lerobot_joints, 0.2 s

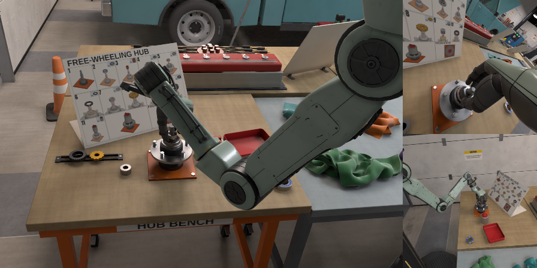R joints -6 21 99 -39 -109 65, 628 -61 132, 1 0 -100, 25 -97 0, 38, tips 20 28 149, 30 85 150, 8 84 150, -14 48 80. Torso joints 691. Camera -103 557 774, 58 -59 -56, -68 -73 7
{"j1.pos": -6.1, "j2.pos": 21.5, "j3.pos": 99.0, "j4.pos": -39.0, "j5.pos": -108.6, "j6.pos": 64.9, "grip.pos": 33, "thumb_x.pos": 19.8, "thumb_y.pos": 27.5, "thumb_z.pos": 148.6, "index_x.pos": 30.3, "index_y.pos": 85.1, "index_z.pos": 149.8, "middle_x.pos": 8.0, "middle_y.pos": 84.4, "middle_z.pos": 149.8, "ring_x.pos": -13.5, "ring_y.pos": 48.4, "ring_z.pos": 79.6, "t1.pos": 690.9}

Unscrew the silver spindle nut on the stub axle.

{"j1.pos": -6.2, "j2.pos": 22.0, "j3.pos": 98.2, "j4.pos": -39.4, "j5.pos": -109.4, "j6.pos": 65.5, "grip.pos": 26, "thumb_x.pos": 19.7, "thumb_y.pos": 31.6, "thumb_z.pos": 148.6, "index_x.pos": 30.3, "index_y.pos": 80.6, "index_z.pos": 149.9, "middle_x.pos": 8.0, "middle_y.pos": 79.5, "middle_z.pos": 149.8, "ring_x.pos": -13.6, "ring_y.pos": 49.0, "ring_z.pos": 79.3, "t1.pos": 690.9}
